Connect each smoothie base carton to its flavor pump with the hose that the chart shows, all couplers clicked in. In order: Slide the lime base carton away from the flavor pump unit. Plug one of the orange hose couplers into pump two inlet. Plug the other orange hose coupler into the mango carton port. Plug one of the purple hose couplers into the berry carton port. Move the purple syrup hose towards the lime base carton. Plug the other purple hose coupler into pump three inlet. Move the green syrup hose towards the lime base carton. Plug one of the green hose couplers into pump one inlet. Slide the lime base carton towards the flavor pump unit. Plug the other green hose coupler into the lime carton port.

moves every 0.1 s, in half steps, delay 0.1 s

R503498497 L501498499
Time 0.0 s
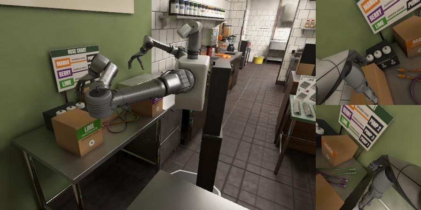C524 R456592652500600500404500529104t509490633i525612635m507613635r489613631e557565680 L400601514500600500596500471104t509510633i525388635m507387635r489387631e445575422

Li499500500m500502500
Li497500500m499521498r499511501
R501498499 Li494500500m498547484r499545493
Li493500500m500558458r500563468
Lm501542454r501554444
Li497500500m502518467r502525450
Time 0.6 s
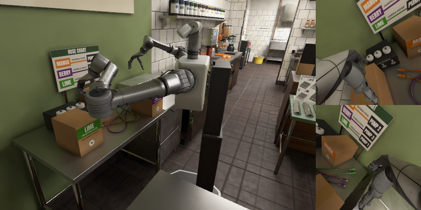C524 R456592652500600500404500529104t509490633i525612635m507613635r489613631e557565680 L400601514500600500596500471078t509510633i518387634m505444607r487444612e445575422

Lr501505472
Lm500501493
Lt500498501i500503501m500500495r500500497
L499506501492502503500t501494501i500507501
L493514507479506508500t501491501i500510501
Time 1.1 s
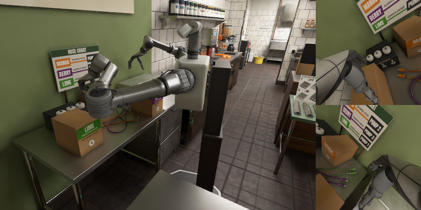C524 R456592652500600500404500529104t509490633i525612635m507613635r489613631e556565680 L400601514500600500596500471072t509509633i516389635m506453581r489457572e445575422

L488524516464510513500t502490500i500510500
L483534519454514515500t501493500i500510500
L480538522449516519500i500505500
L480540522449516521500t501498499i500505500
L483540522449514524500
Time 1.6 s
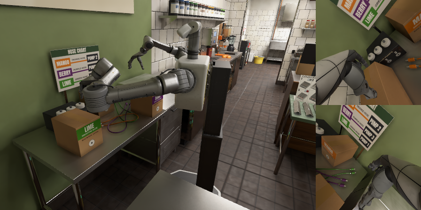C524 R456592652500600500404500529104t509490633i525612635m507613635r489613631e556565680 L395609517486593465592500461053t511498634i516404636m507453581r489457571e439575435

L483540519452514524500t501496500
L487542515460514521500
L489548509473510516500t501497500e492516539
L495554503484506509500t500499500i500503500e497522524
L499554499t500493500i500509500m500500498r500500498e501526511
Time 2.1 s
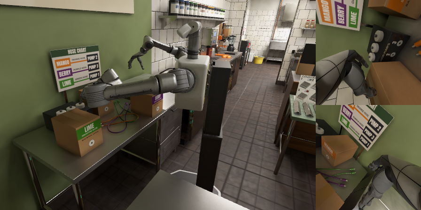C524 R456592652500600500404500529104t509490633i525612635m507613635r489613631e557565680 L390620521467572439588500452048t511494634i516406635m507453581r489457571e434577450

L503554497t500498500i500499500m500500499r501500500e503530505
L503552497e504528501
L503552497m500500501r500500501
L500552497
L501552499
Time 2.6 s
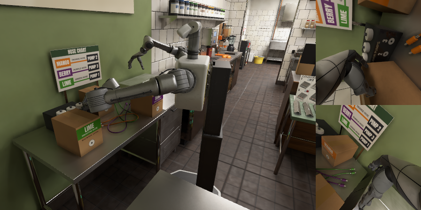C524 R456592652500600500404500529104t509490633i525612635m507613635r489613631e557565680 L390634521466570438587500451045t512491634i516406635m507453580r490457571e435584451

L501552499
L503548497
L503544497
L503528497
L503512497
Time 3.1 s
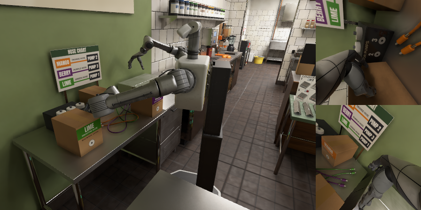C524 R456592652500600500404500529104t509490633i525612635m507613635r489613631e557565680 L390646521466571438587500451045t512491634i516406635m507453580r489457571e436592452

Le499496501
L500498497
hold
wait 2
L503498497
L504498496
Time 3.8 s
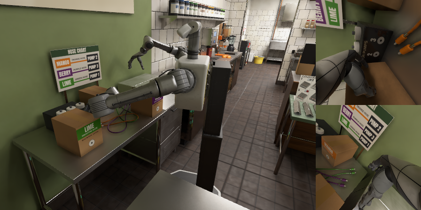C524 R456592652500600500404500529104t509490633i525612635m507613635r489613631e557565680 L389647521465571438587500451045t512491634i516406635m507453580r489457571e437592453

hold
hold
L501498496
L495498490
L489498482
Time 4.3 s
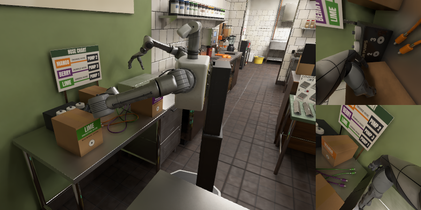C524 R456592652500600500404500529104t509490633i525612635m507613635r489613631e557565680 L390647520465571438587500451045t512491634i516406635m507453580r489457571e437592452

L483498474501496501500
L477498466501492501500
L467500452499490501500
L460500440497488500500i498499500
L458502433499488499500e502486477
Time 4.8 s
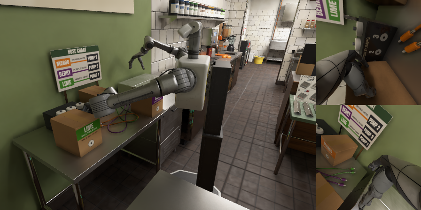C524 R457592654500600499404500529104t509490633i525612635m507613635r489613631e557565680 L386647517469571437590501456046t512491634i518406636m507453580r489457571e437592450

L462500434500488500500i497501500
L468500437499488501500
L471502439499488501500t500502500i497503500
L471502439499488501500t500499500i499504500
L471502439499488501500t500495500i499509500m500500497r500499498
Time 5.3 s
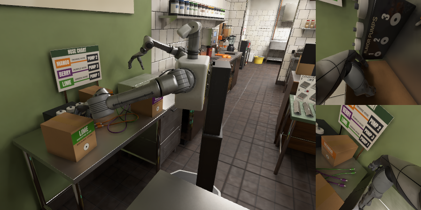C524 R456592653500600500404500529104t509490633i525612635m507613635r489613631e556565680 L378647506477572434594500467044t512489634i517404636m507453580r489457571e438590446

L475502443499488501500t500491500i499512500r500500497
L482500454499490501500t500493500m500500496r500500497
L492494476t499497500i499505500m500500497r500500497
L498482496t499501500i499501500m500500497r500500497e494486510
L501444499t499503500i499499500m500500497r500500497
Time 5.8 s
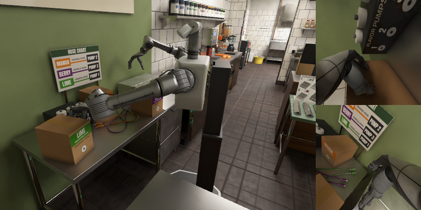C524 R456592652500600500404500529104t509490633i525612635m507613635r489613631e556565680 L375646499482571432597500474035t513484634i518413636m507453576r489456567e438590444

L503406497t499504500i499497500r500499498
L503390497t499504500i499496500m501500500r500499500
L501398496m500500502r500500502e493450496
L500422497t499502500i499498500m500500503e493456502
L500446497t499502500i499498500m500500506r500501506
